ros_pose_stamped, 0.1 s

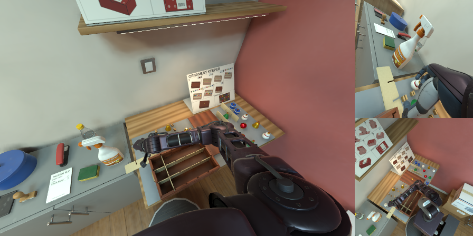R 430 58 111, 4 3 -100, 75 66 5, 37, tips 13 5 95, 13 73 96, 5 36 63, -9 34 55, -18 32 50. Base. Head -20 50. Camera 123 -28 705, 60 -22 -77, -34 -94 0
pose: {position: {x: 0.4297, y: 0.0584, z: 0.1109}, orientation: {x: 0.412, y: 0.911, z: 0.021, w: 0.011}}
gripper: {position: 0.0373}
thumb: {thumb_x: 0.0128, thumb_y: 0.0049, thumb_z: 0.0950}
index: {index_x: 0.0128, index_y: 0.0734, index_z: 0.0956}
middle: {middle_x: 0.0051, middle_y: 0.0362, middle_z: 0.0626}
ring: {ring_x: -0.0087, ring_y: 0.0335, ring_z: 0.0554}
little: {little_x: -0.0181, little_y: 0.0324, little_z: 0.0499}
base: {forward: 0.0000, left: 0.0000, turn_left: 0.000}
head: {pan: -0.350, tilt: 0.874}

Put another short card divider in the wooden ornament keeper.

pose: {position: {x: 0.4270, y: 0.0686, z: 0.1097}, orientation: {x: 0.531, y: 0.847, z: 0.003, w: 0.014}}
thumb: {thumb_x: 0.0127, thumb_y: 0.0051, thumb_z: 0.0950}
index: {index_x: 0.0128, index_y: 0.0735, index_z: 0.0962}
middle: {middle_x: 0.0051, middle_y: 0.0361, middle_z: 0.0626}
ring: {ring_x: -0.0086, ring_y: 0.0336, ring_z: 0.0557}
little: {little_x: -0.0176, little_y: 0.0327, little_z: 0.0490}
base: {forward: -0.0002, left: -0.0001, turn_left: 0.000}
